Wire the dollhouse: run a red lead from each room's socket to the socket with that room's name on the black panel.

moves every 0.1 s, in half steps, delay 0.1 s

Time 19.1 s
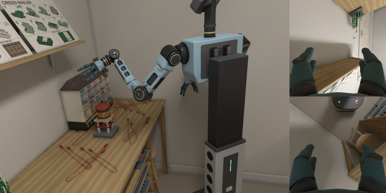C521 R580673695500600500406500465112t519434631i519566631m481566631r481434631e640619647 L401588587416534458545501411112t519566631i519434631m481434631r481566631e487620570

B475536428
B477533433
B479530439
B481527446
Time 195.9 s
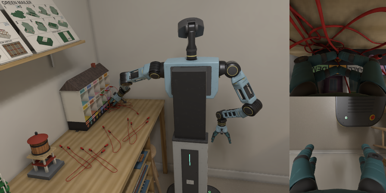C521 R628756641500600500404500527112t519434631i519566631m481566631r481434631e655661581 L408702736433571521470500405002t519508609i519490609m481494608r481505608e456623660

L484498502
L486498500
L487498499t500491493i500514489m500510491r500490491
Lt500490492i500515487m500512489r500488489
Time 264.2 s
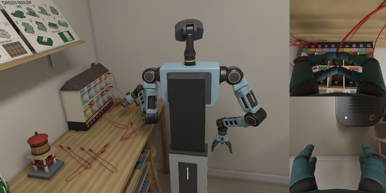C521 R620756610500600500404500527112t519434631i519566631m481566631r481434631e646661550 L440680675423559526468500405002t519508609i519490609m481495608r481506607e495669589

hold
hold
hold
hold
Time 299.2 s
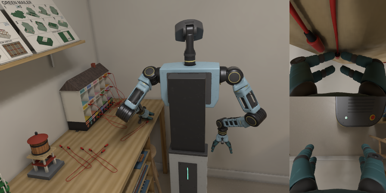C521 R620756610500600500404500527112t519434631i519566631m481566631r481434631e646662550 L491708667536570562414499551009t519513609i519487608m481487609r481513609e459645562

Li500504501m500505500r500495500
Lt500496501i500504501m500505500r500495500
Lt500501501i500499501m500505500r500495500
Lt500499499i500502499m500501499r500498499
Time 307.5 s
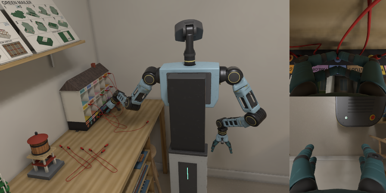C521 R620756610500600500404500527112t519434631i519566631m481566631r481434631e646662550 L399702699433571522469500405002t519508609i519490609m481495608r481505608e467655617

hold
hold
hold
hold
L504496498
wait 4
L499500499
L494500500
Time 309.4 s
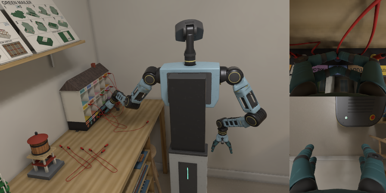C521 R620756610500600500404500527112t519434631i519566631m481566631r481434631e646662550 L397702700433571522469500405002t519508609i519490609m481495608r481505608e466653620

Lt500488490i500518484m500515486r500485486
Lt500487488i500520481m500516484r500484483
Lt500486487i500521479m500517482r500482481
hold
L493498499502500507500t500484485i500523476m500519480r500481479
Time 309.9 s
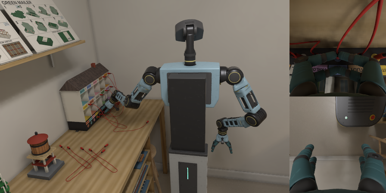C521 R620756610500600500404500527112t519434631i519566631m481566631r481434631e646662550 L396702700434571522469500405002t519508609i519490609m481495607r481504607e466653620

L493498499506500517500i500523475m500519479r500480478
L493496499509500525500t500484484i500523474
L493496499511500532500
L492496500509500528500
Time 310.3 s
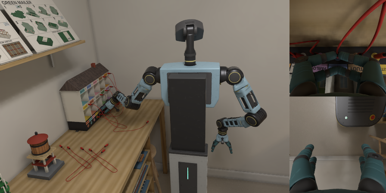C521 R620756610500600500404500527112t519434631i519566631m481566631r481434631e646662550 L396702700428565524469500405001t519508608i519490609m481495607r481504607e466654619

L486498500
L482500502
L477502503
L475502504
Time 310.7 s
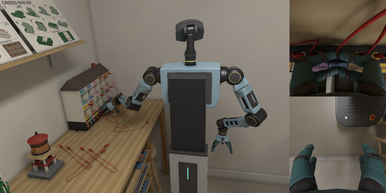C521 R620757610500600500404500527112t519434631i519566631m481566631r481434631e646662550 L395701700422557526469500405002t519508608i519490609m481495607r481504607e467655617

L473500505
L477500503501500501500
hold
hold
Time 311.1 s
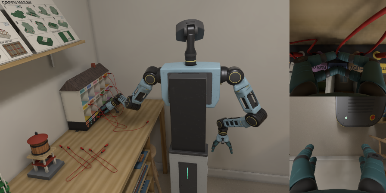C521 R620757610500600500404500527112t519434631i519566631m481566631r481434631e646662550 L394701701422556526468500405002t519508607i519490609m481495607r481504607e467655618

L480500501
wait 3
L493498499
L503496497t500485487i500524475r500481478
L506496497t500490491i500518482m500514486r500486485
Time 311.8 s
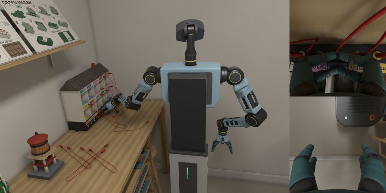C521 R620757610500600500404500527112t519434631i519566631m481566631r481434631e646662550 L394701701422556526468500405002t519508607i519490609m481495607r481504607e467655618

Lt500500498i500505494m500500497r500500496
Lt500508501i500494499m500489501r500511501
Lt500509502i500492500m500488502r500512502
Lt500509503i500491502
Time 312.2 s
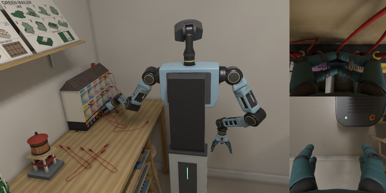C521 R619756610500600500404500527112t519434631i519566631m481566631r481434631e646662550 L394701701421556526469500405003t519509607i519490607m481493606r481507607e467656617

Lt500504501i500495501
hold
L506496497
L518490492499498499500i500501500
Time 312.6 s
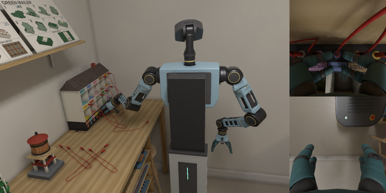C521 R620756610500600500404500527112t519434631i519566631m481566631r481434631e646662550 L395701701421556526469500405019t519517609i519482609m481483609r481516609e467656617

L536480488498498496500
L562472478498496493500
L583466474498496490500
L595472469497496492500
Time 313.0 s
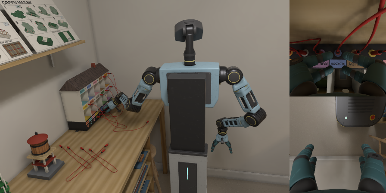C521 R620756610500600500404500527112t519434631i519566631m481566631r481434631e646662550 L399699699422558525470500405018t519517609i519483609m481483609r481517609e469657614

L601480469497496492500
L604488469
L607490469497498494500
L607492466498498496500
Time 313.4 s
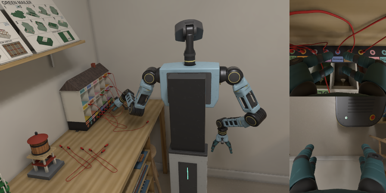C521 R620756610500600500404500527112t519434631i519566631m481566631r481434631e646662550 L416695694425562523471500404018t519517609i519483609m481483609r481517609e474662607

L601492469498496496500
L571494477
L539496488500498497500
hold
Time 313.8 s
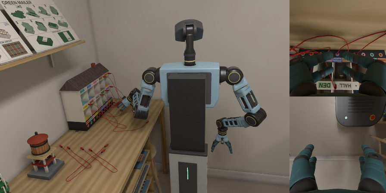C521 R620756610500600500404500527112t519434631i519566631m481566631r481434631e646662550 L432694690426564521473500404018t519517609i519483609m481483609r481517609e480666602

hold
hold
hold
B496500500
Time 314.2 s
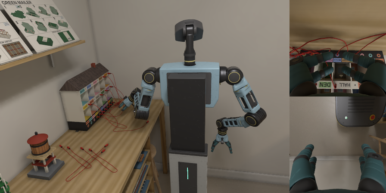C521 R620756610500600500404500527112t519434631i519566631m481566631r481434631e646662550 L434694689426564521473500404018t519517609i519483609m481483609r481517609e481666602

B486500500
B471500500
L498496490500500500500 B456500499
B445500499
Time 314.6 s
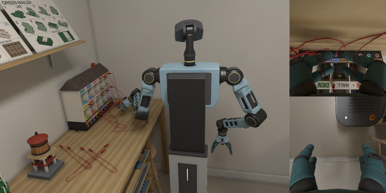C521 R619757606500600499404500527112t519434631i519566631m481566631r481434631e645662545 L433695685426564521473500404018t519517609i519483609m481483609r481517609e480666596

B439500499
B438500499
B441500499
B450501499
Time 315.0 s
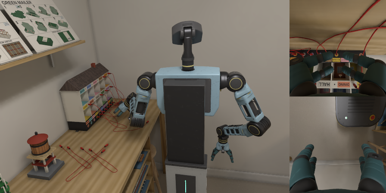C521 R612756581500600500404500527112t519434631i519566631m481566631r481434631e638662522 L426694661426564521473500404018t519517609i519483609m481483609r481517609e473666574

B462501499
B477500500
L502502507
hold
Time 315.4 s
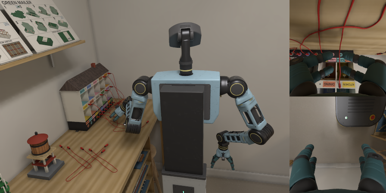C521 R607756565500600500404500528112t519434631i519566631m481566631r481434631e633662506 L421694645426564522472501404018t519517609i519483609m481483609r481517609e469666558

hold
hold
hold
hold
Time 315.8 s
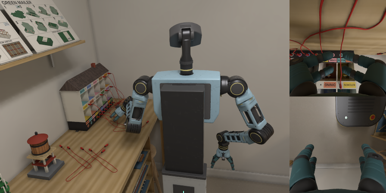C521 R608757566500600500404500528112t519434631i519566631m481566631r481434631e633662506 L422694647426564521472500404018t519517609i519483609m481483609r481517609e469666558

hold
hold
hold
hold
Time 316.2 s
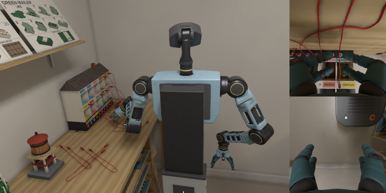C521 R607756566500600500404500528112t519434631i519566631m481566631r481434631e633662506 L422694646426564521472500404018t519517609i519483609m481483609r481517609e469666558

hold
L493476490500504500500
L482452481500506500500
L466420466500512500500
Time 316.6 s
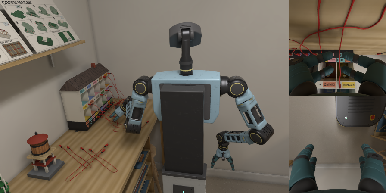C521 R607756566500600500404500528112t519434631i519566631m481566631r481434631e633662506 L422693646426564521472500404018t519517609i519483609m481483609r481517609e469666558

L453402453500514497500
L439396440500516497500
L429400433499516499500
L420410425499518499500
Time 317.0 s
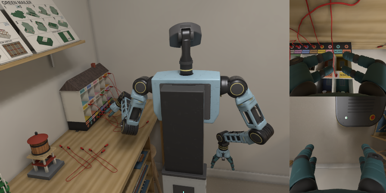C521 R607756566500600500404500528112t519434631i519566631m481566631r481434631e633662506 L415679639429565527465501406018t519517609i519483609m481483609r481517609e463665551

L416420418499518499500
L408434411499518499500
L407448407500518500500
L401464404499516501500
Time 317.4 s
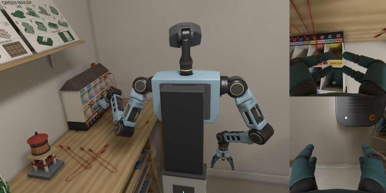C521 R607756566500600500404500528112t519434631i519566631m481566631r481434631e633662506 L401666627434567534455501411018t519517609i519483609m481483609r481517609e457661541

L401478401500516500500
L399494400499516499500
L401510401499518499500
L402528402499518499500
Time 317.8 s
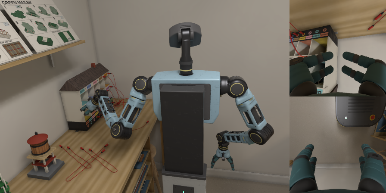C521 R607756566500600500404500528112t519434631i519566631m481566631r481434631e633662506 L385662611438567540446501416018t519517609i519483609m481483609r481517609e454657529

L407544407499518499500
L413562412500516500500
L418576420499516501500e499486475
L429594427499516501500e497490486
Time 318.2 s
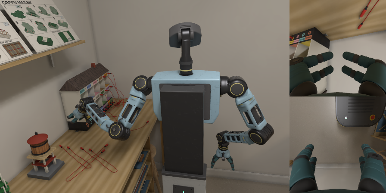C521 R607756566500600500404500528112t519434631i519566631m481566631r481434631e633662506 L369668595444569546437501422018t519517609i519483609m481483609r481517609e454653521

L437604435497516500500e491492497
L450606448499514499500e489496506
L463598460499510499500
L478578477499508499500
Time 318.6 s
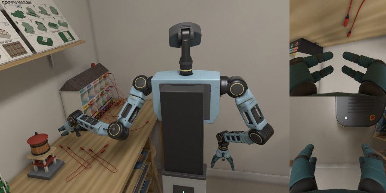C521 R607756566500600500404500528112t519434631i519566631m481566631r481434631e633662506 L357684584448569551430500429018t519517609i519483609m481483609r481517609e452651519

L488558486
L496534493
hold
hold
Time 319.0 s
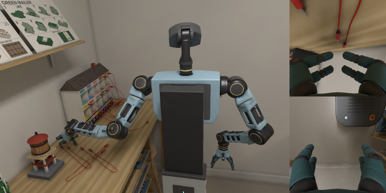C521 R607756566500600500404500528112t519434631i519566631m481566631r481434631e633662506 L354695581451569553427501431018t519517609i519483609m481483609r481517609e451651521

hold
hold
L503498500500502500500
L503504500
L501526499
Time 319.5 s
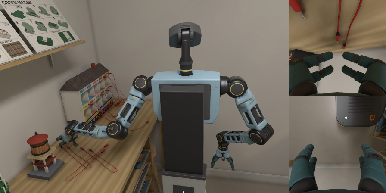C521 R607756566500600500404500528112t519434631i519566631m481566631r481434631e633662506 L354696581451569553427500431018t519517609i519483609m481483609r481517609e451651521

L503552500499502501500
L501564499499504501500
L503558500
L503542500
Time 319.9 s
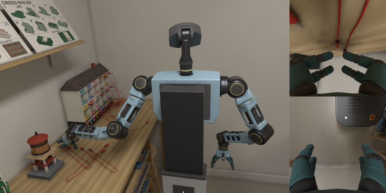C521 R607756566500600500404500528112t519434631i519566631m481566631r481434631e633662506 L354702581451569553426500432018t519517609i519483609m481483609r481517609e451652523

L503528500
L501514499
hold
hold
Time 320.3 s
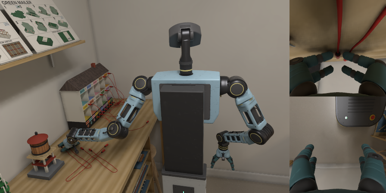C521 R607756566500600500404500528112t519434631i519566631m481566631r481434631e633662506 L354708581452569554426500433018t519517609i519483609m481483609r481517609e451653525

Lt500495500i500504500m500505500r500495500
hold
Li500504500r500495500
Lt500495501i500504501m500505501r500495500
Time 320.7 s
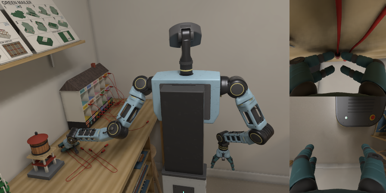C521 R607756566500600500404500528112t519434631i519566631m481566631r481434631e633662506 L354708581452569553426500433011t519513609i519486608m481487609r481513609e451653525

Li500504501m500505501r500495500
Lt500495501i500504501m500505500r500495500
Lt500495500i500505500m500505500r500495500
Lt500500499i500501499m500501499r500499499
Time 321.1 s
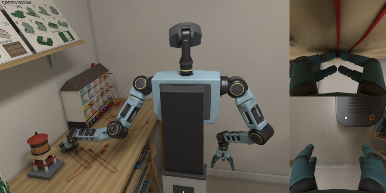C521 R607756565500600500404500528112t519434631i519566631m481566631r481434631e633662506 L354708581452569553426500433003t519509609i519490609m481492609r481508609e451653525

Lt500498498i500504497m500503497r500497497
Lt500498497i500505496m500504496
L501500499t500496498i500505497m500505497r500496497
L501492499i500506497m500505497r500496497
L501484499
L501468499t500495497i500507496m500505497r500495497
